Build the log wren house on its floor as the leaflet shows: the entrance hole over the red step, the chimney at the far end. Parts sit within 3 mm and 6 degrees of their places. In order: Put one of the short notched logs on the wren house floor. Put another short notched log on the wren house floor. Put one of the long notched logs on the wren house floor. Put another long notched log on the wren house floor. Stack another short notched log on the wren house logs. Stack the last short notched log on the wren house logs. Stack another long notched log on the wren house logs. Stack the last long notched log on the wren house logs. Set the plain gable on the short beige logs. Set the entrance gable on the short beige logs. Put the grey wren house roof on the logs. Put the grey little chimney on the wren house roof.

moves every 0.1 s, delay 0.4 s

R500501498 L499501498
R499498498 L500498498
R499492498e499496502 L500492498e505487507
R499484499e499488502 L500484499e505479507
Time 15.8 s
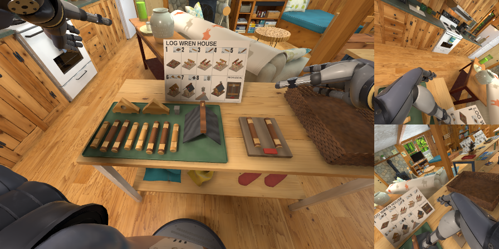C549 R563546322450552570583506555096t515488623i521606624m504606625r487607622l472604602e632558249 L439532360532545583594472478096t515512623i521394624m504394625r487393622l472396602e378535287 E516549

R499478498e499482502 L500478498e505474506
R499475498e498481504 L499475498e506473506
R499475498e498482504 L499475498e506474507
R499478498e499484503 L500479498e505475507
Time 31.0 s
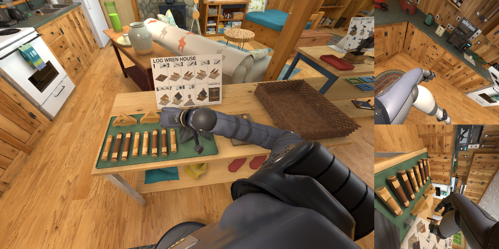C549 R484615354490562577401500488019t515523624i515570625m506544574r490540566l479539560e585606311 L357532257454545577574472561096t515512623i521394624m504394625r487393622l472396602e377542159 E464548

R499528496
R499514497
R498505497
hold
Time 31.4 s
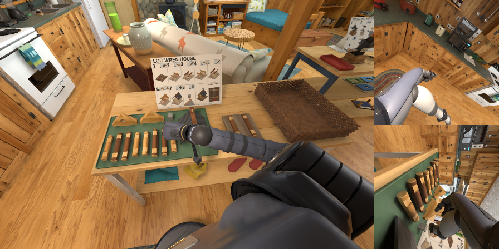C549 R483635353490563577401500488019t515523624i515570625m506544574r490540566l479539560e587613301 L357532257454545577574472561096t515512623i521394624m504394625r487393622l472396602e377542159 E464548

hold
hold
hold
R498502496
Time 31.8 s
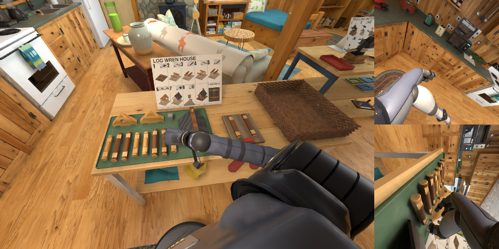C549 R483643353490562578401500488019t515523624i515570625m506544574r490540566l479539560e587615297 L357532257454545577574472561096t515512623i521394624m504394625r487393622l472396602e377542159 E464548

R498502495
R498502495
hold
R498502496
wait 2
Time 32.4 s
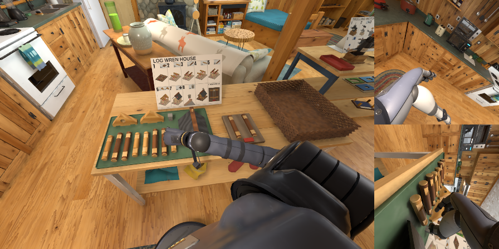C549 R483643353490562577401500488019t515523624i515570625m506544574r490540566l479539560e586615297 L357532257454545577574472561096t515512623i521394624m504394625r487393622l472396602e377542159 E464548

R499507498
R500513498501500499500
R500517498
R499518498
R499517497
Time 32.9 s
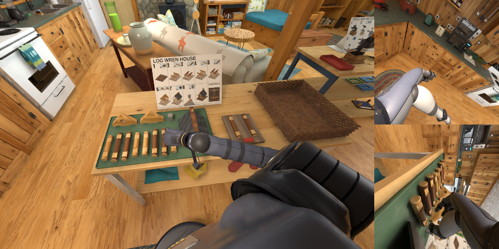C549 R483643352490562577401500488019t515523624i515570625m506544574r490540566l479539560e586615297 L357532257454545577574472561096t515512623i521394624m504394625r487393622l472396602e377542159 E464548

R499514497
R499511497
R499508497
R499505497
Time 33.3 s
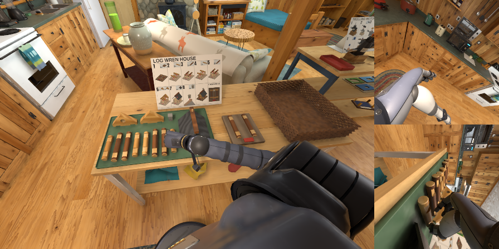C549 R483649353491562578401501488019t515523624i515570625m506544574r490540566l479539560e586617294 L357532257454545577574472561096t515512623i521394624m504394625r487393622l472396602e377542159 E464548

hold
hold
Rt500502500i500497500
Rt500504500i500495500
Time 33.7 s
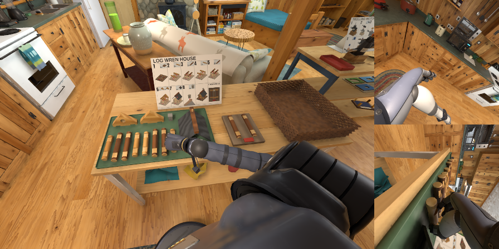C549 R483653353491562578401501488019t515523624i515570625m506544574r490540566l479539560e585619292 L357532257454545577574472561096t515512623i521394624m504394625r487393622l472396602e377542159 E464548

Ri500495500
Rt500504500i500495500
Rt500503500i500495500
Rt500501500i500497499
Rt501507498i501492497m500500499r500500498l500500499
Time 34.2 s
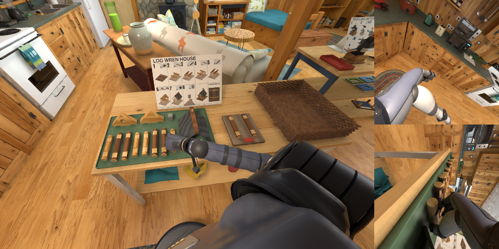C549 R483653353491562578401501488015t515525624i515567626m506543574r490540566l479539560e586619292 L357532257454545577574472561096t515512623i521394624m504394625r487393622l472396602e377542159 E464548

R499499497t501513496i502487495m500500497r500500497l500500497
R499489498t501516496i502486496r500500497
R500477499m500500497r500500497l501500497
R503465503500502500500m500500497r500500497
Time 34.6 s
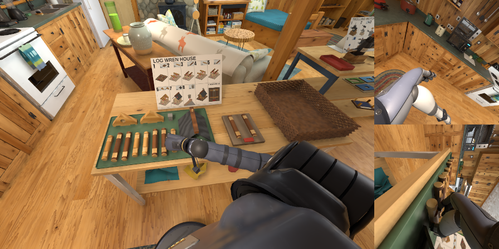C549 R483653353491562578401501488013t515526624i515564626m506543574r490540566l479539560e585619292 L357532257454545577574472561096t515512623i521394624m504394625r487393622l472396602e377542159 E464548

R507456509500505500500i502485495m500500497r500500497l501500498
R513454515500509499500m500500497r500500497l500500498
R518457520500512499500
R524463525500515500500m500500497r500501497l500500498e508481515
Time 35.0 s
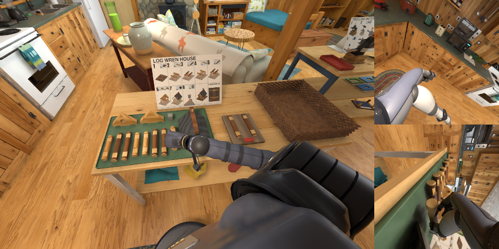C549 R484646354491562578401500488011t515528624i515564625m506544571r490540562l479539556e586617295 L357532257454545577574472561096t515512623i521394624m504394625r487393622l472396602e377542159 E464548

R528470527501517500500e508484510
R531477527501519499500m500500497l500501498
R533482527500520499500r499501499
R533488525500520499500
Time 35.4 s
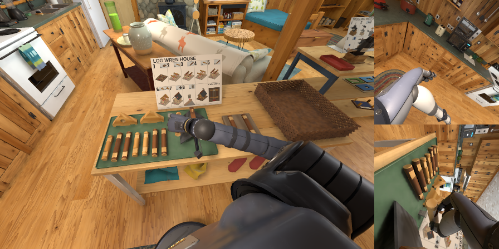C549 R492627362503562578400500503011t515528624i515563625m506544567r491540559l479540554e588610303 L357532257454545577574472561096t515512623i521394624m504394625r487393622l472396602e377542159 E464548

R534492523501519499500i502486496m500501498r499501499l500501499
R534496520501519499500
R535499519500520499500
R535501517500520499500r500502499
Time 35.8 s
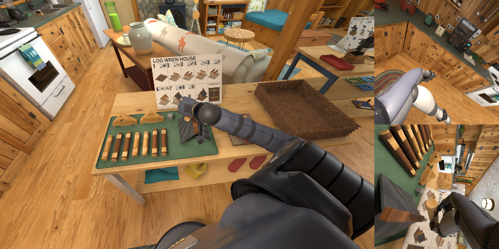C549 R507617375524562574405500531011t515528624i515563625m507544564r490541557l479540552e589606306 L357532257454545577574472561096t515512623i521394624m504394625r487393622l472396602e377541159 E464548

R535503516500520499500
R535506514501519499500
R536508512501519500500
R537510509500520500500
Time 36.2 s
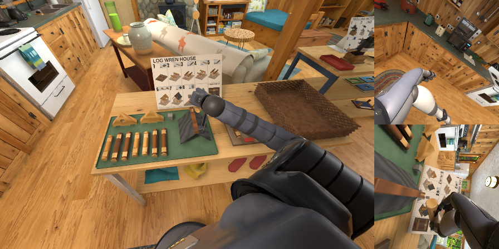C549 R523615384545562564418501557011t515528624i515564625m507545562r490542556l478541551e590605306 L357532257454545577575472561096t515512623i521394624m504394625r487393622l472396602e377541159 E464548

R537512508500520499500
R537515506500519499500
R538518504500519499500
R540522502500519499500
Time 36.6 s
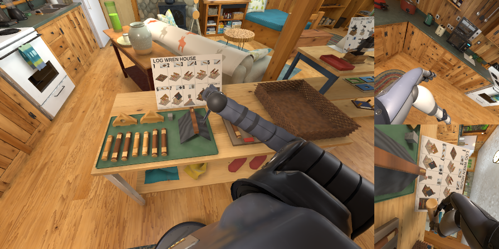C549 R540618390561562549438500578011t515528624i515564625m507545562r490543556l478541551e590606304 L357532257454545577574472561096t515512623i521394624m504394625r487393622l472396602e377542159 E464548

R539526500501519499500
R535531497501517499500
R530534496500514500500
R519531496500509500500
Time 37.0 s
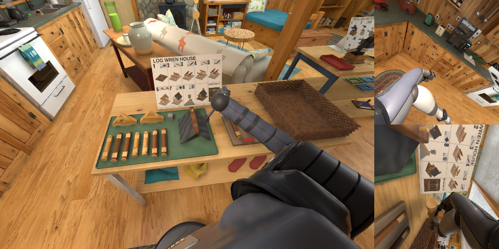C549 R558625392573562529463501593011t515528624i515564625m507545562r490543556l478541551e590609302 L357532257454545577574472561096t515512623i521394624m504394625r487393622l472396602e377542159 E464548

R509523496501504499500
R502513496
R500504497500500500500
hold
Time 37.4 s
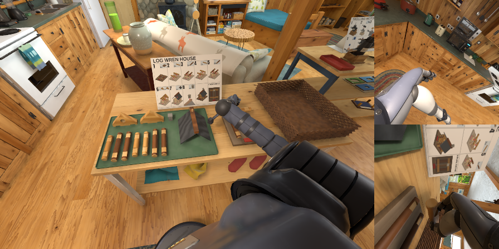C549 R572639391578562511486501599011t515528624i515564625m507545562r490543556l478541551e590612297 L357532257454545577574472561096t515512623i521394624m504394625r487393622l472396602e377542159 E464548

hold
hold
R499499499
R500498500
